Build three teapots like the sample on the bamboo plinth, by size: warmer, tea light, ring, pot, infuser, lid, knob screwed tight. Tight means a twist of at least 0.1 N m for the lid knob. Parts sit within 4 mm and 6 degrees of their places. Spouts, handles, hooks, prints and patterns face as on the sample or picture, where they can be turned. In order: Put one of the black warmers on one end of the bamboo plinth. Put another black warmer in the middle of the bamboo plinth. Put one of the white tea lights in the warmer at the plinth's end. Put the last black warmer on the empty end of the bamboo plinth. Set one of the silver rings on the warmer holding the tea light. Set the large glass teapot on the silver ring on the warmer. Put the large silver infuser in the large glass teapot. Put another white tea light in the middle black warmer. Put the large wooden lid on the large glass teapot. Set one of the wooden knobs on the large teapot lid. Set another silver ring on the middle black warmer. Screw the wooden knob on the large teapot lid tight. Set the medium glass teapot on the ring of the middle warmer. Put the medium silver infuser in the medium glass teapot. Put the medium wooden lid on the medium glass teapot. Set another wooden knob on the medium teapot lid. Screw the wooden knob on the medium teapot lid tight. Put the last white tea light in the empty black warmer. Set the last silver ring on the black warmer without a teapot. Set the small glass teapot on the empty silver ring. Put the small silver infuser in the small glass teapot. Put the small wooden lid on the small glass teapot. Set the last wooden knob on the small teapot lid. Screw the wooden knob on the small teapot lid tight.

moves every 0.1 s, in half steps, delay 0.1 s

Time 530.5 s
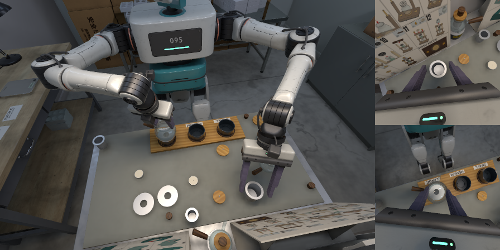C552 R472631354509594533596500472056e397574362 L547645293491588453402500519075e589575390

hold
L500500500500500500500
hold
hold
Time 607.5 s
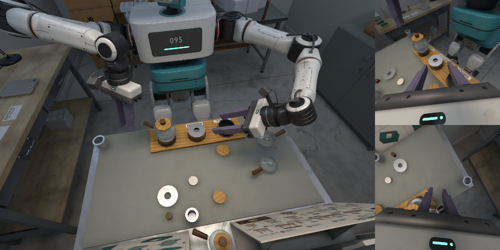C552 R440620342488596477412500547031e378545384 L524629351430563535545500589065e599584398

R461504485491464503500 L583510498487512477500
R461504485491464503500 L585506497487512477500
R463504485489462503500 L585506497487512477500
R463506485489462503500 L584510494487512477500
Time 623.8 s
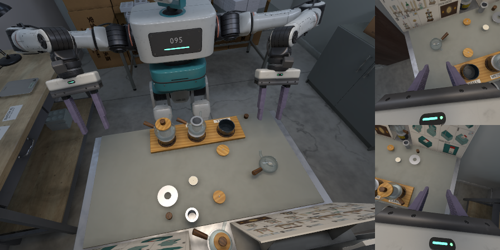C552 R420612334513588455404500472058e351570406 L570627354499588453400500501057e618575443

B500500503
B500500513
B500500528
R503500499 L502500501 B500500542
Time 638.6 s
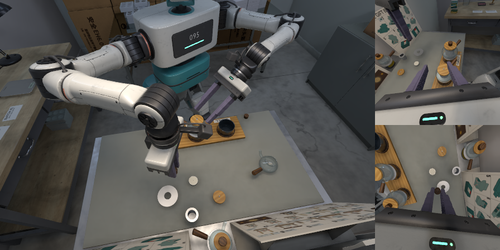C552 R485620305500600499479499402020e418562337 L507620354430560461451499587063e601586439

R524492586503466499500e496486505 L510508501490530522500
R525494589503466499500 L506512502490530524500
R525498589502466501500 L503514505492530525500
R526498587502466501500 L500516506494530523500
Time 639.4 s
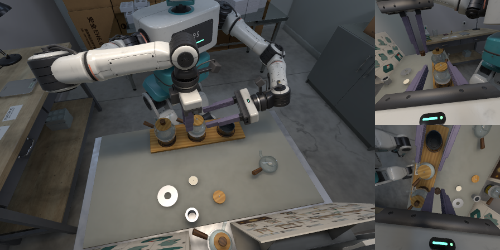C552 R496618343499600499531499405020e422557338 L510625356404526493493500600063e590613434

R515512556502476501500 L498512506499520516500
R510516533502484501500 L499508504501514511500
R506512515503492499500
L500502500
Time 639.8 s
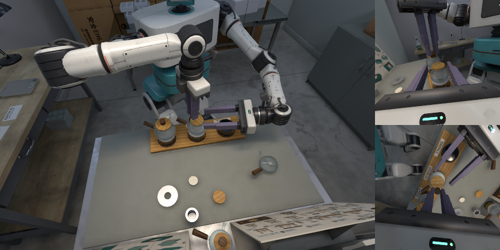C552 R499620355499600500548500412020e427555338 L510628357401512509509500600063e581616426

L502502501500500500500
hold
hold
hold
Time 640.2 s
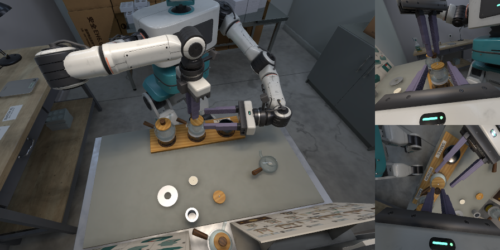C552 R499621356500600500549500413020e427555337 L510628357401512510510500600063e580616426

L487504500
L474510502
L467514504
L467514504
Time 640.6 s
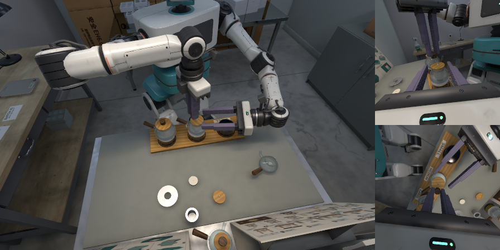C552 R499621356500600500549500413020e427555337 L507629357401512510510500600063e579617426

L472510501
L480506502
L489504501
L496502501
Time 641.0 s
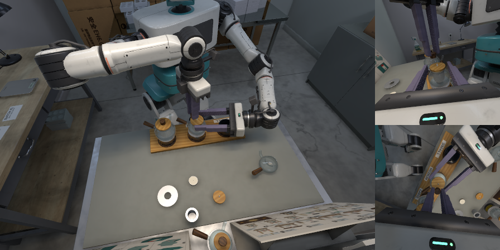C552 R499621356500600500549500413020e427555337 L501631358401512510510500600063e578620426

hold
L500500500500500500482
hold
hold
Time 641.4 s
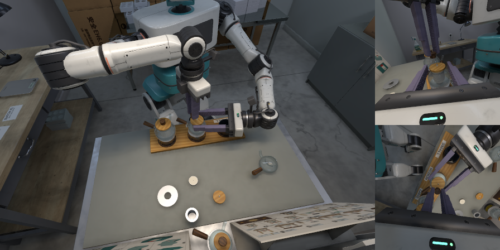C552 R499621356500600500549500413020e427555337 L500632358401512510510500600063e578620426

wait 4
L500500500500500500494
hold
hold
R511506506
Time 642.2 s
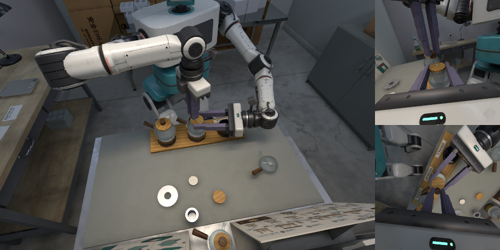C552 R499621356500600500549500413020e427555337 L500632358401512510510500600050e578620426

R520514511
R518518510
R509518505
R504514501
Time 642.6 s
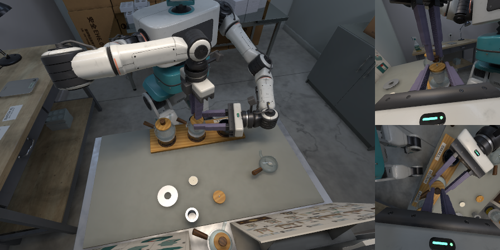C552 R503624358500600500549500413020e430555337 L500632358401512510510500600050e578620426

R500512500
R500512500
R500512500
R500508500
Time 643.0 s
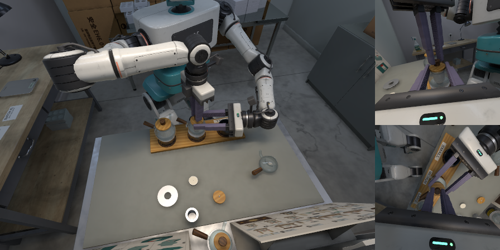C552 R503627358500600500549500413020e431557336 L500632358401512510510500600050e578620426

hold
hold
R500504500500542500492e498488506
R500504500500586500500
R500504500500602500500
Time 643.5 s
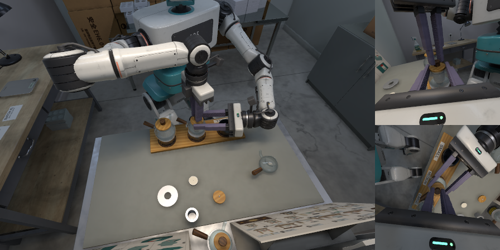C552 R503627358500600500538500408020e431556337 L500632358401512510510500600050e578620426

R500504500500602500500
R499504497500602500500e503482509
R499504497500602500500
R499504497499602502500
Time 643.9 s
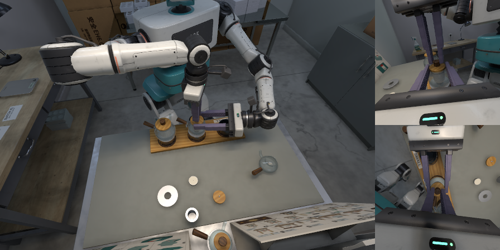C552 R503627358500600500464500407020e430552338 L500632358401512510510500600050e578620426

R499504497499602502500e504476512
R499504497498604499500
R499504497498604499500
R499504497499602502500e504476514
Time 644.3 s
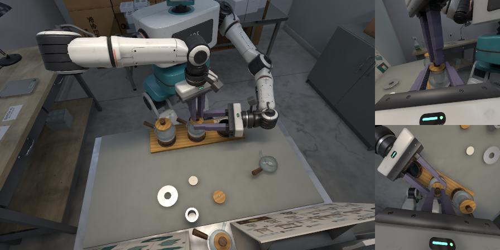C552 R503627358501600500409501458020e430548341 L500632358401512510510500600050e578620426

R499504497499602502500
R499504497499604502500
R497504497500604500500
R496504499499602502500e504470520
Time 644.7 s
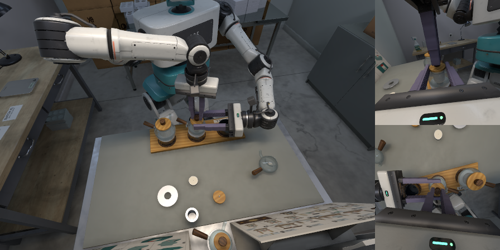C552 R503627358500600500405500532020e431543344 L500632358401512510510500600050e578620426

R496504499499594502500
R499504497499560502500
R499504497499522502500
hold
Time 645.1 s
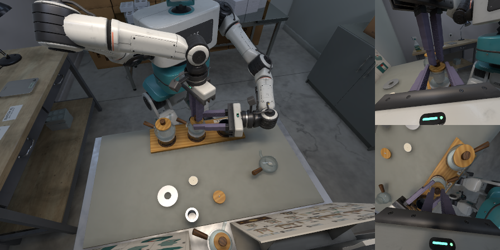C552 R503627358501600500442500582020e431538347 L500632358401512510510500600050e578620426

hold
R500500500500500500500
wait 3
R500500500500500500510
R500500500500500500509
hold
L500500500
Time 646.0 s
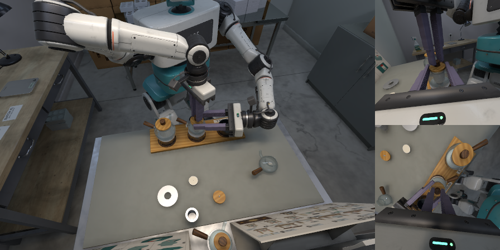C552 R503627358501600500444500583020e431538347 L500632358401512510510500600050e578620426

hold
hold
R500502500499484502500
R499502497499444502500
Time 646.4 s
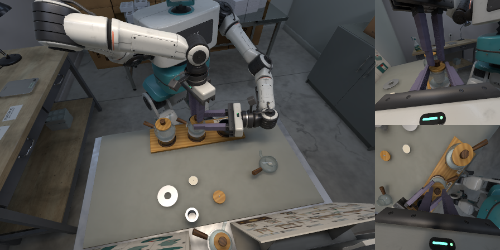C552 R503627358500600500443500582029e431538347 L500632358401512510510500600050e578620426

R499502497500410500500
R498502499500396500500
R498500499500394500500e497524484
R500500500500394500500
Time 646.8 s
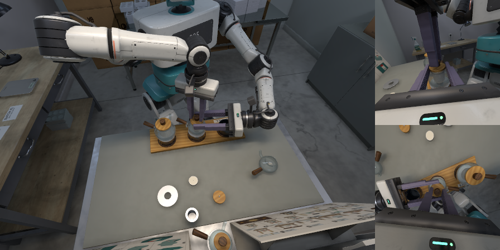C552 R503627358500600500404500529029e431543344 L500632358401512510510500600050e578620426

R500500500500394500500
R500502500500394500500
R500500500500394500500e501520490
R500500500500394500500
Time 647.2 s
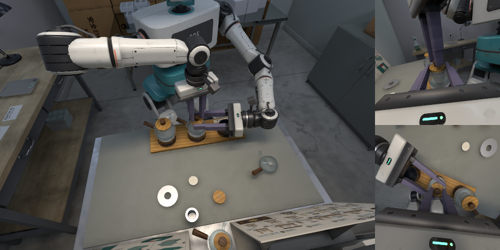C552 R503627358500600500413500451029e430548340 L500632358401512510510500600050e578620426

R500500500500394500500
R500500500500394500500e501518492
R502500501500394500500
R500500500500394500500
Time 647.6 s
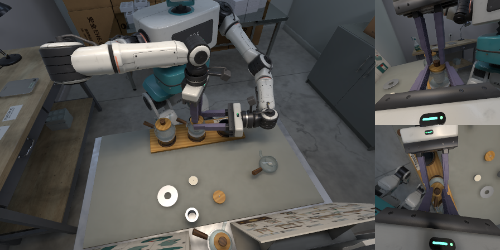C552 R503627358500600500484500401029e431554338 L500632358401512510510500600050e578620426

R500500500500394500500e501518492
R499500502500394500500
R499500502500394500500
R500502500499394502500e502512494
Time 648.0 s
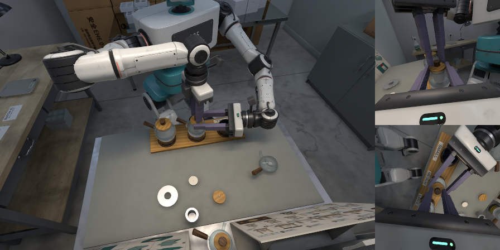C552 R503627358501600500551499414029e431557336 L500632358401512510510500600050e578620426

R500500500499394502500
R500500500500394500500
R500500500502394501500
R500500500500394500500e503510497
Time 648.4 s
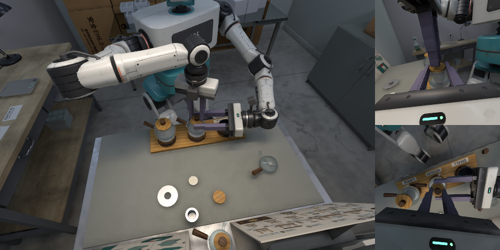C552 R503627358500600500597499477029e431560335 L500632358401512510510500600050e578620426

R500500500500394500500
R500500500500394500500
R500502500499394502500
R498500499499394502500e503510497
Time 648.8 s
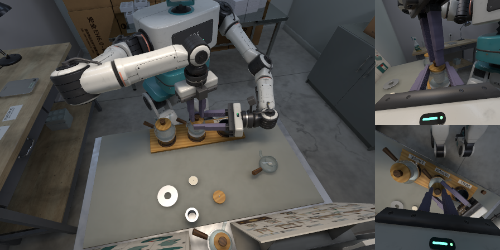C552 R503627358500600500584500554029e431564334 L500632358401512510510500600050e578620426

R500500500500394500500
R501500498500394500500
R500502500500412500500
R500500500500452500500e498500499
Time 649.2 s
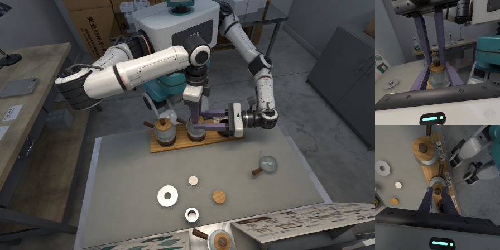C552 R503627358500600500521500598029e432567333 L500632358401512510510500600050e578620426

hold
R500500500
hold
hold
R500500500500500500485
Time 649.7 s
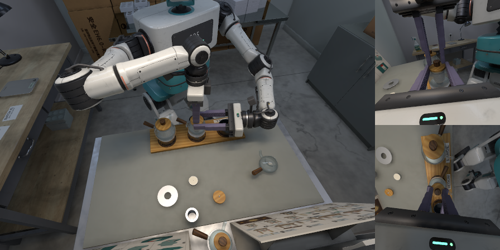C552 R503627358500600500508500600029e432567333 L500632358401512510510500600050e578620426

hold
hold
hold
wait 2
R500500500500518500492
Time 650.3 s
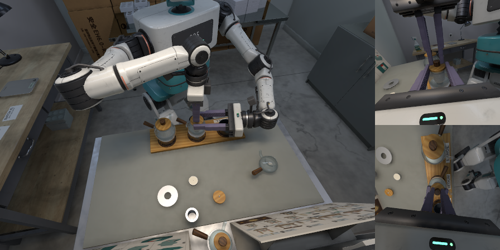C552 R503627358500600500508500600020e432567333 L500632358401512510510500600050e578620426

R500500500500560500500
R500500500500594500500
R500500500500606500500e496482505
R501500498500608500500
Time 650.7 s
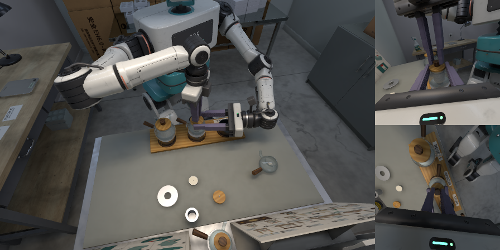C552 R503627358500600500547500589020e432566333 L500632358401512510510500600050e578620426

R501500498500608500500
R501500498498610499500
R501500498498610499500e498482506
R499500497500608500500
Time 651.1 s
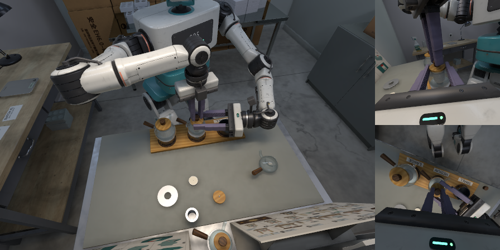C552 R503627358500600500596500526020e431563334 L500632358401512510510500600050e578620426

R499500497500608500500
R499500497499610502500e497478508
R498500499499610502500
R498500499497610501500
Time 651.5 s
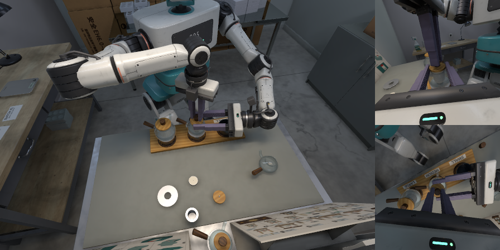C552 R503627358500600501585500447020e431559335 L500632358401512510510500600050e578620426

R499500497498608499500
R499500497500608500500e499482508
R499500497500610500500
R498500499499610502500e501476511
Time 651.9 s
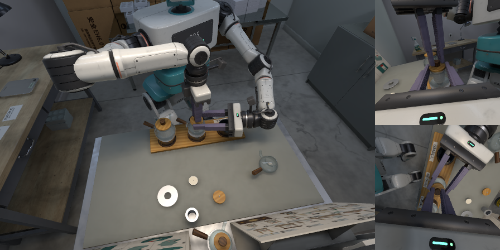C552 R503627358500600500509500400020e430555337 L500632358401512510510500600050e578620426

R498500499499608502500
R498500499499608502500
R498500499500610500500e500476513
R498500499500610500500
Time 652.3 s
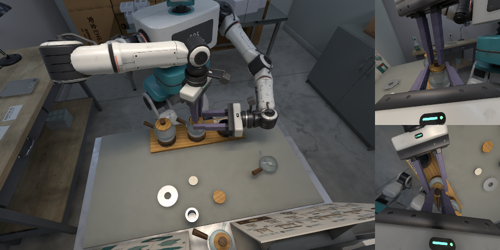C552 R503627358500600500441500419020e430552339 L500631358401512510510500600050e578620426

R500500500499608502500
R500500500499608502500
R500500500500610500500e503472516
R498500499500610500500
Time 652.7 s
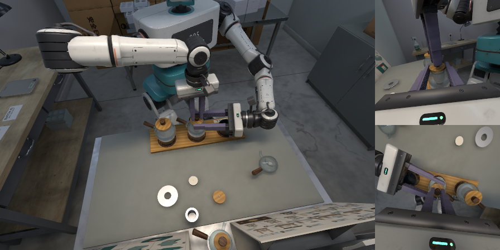C552 R503627358500600500401500488020e431547341 L500632358401512510510500600050e578620426

R498500499499608502500
R498500499499608502500
R500500500500608500500e505470523
R500500500500592500500
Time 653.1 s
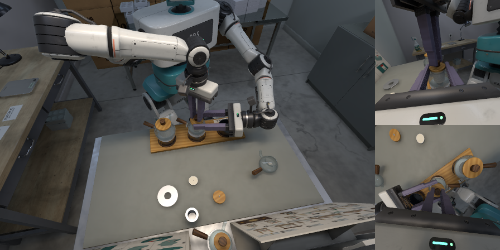C552 R503627358500600500424500565020e431541345 L500632358401512510510500600050e578620426

R500500500500550500500
hold
R500500500500502500500
hold
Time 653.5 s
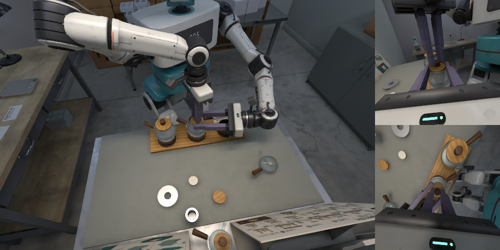C552 R503627358500600500458500591020e431537348 L500632358401512510510500600050e578620426

hold
R500500500500500500510
R500500500500500500509
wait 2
R500500500499482502500
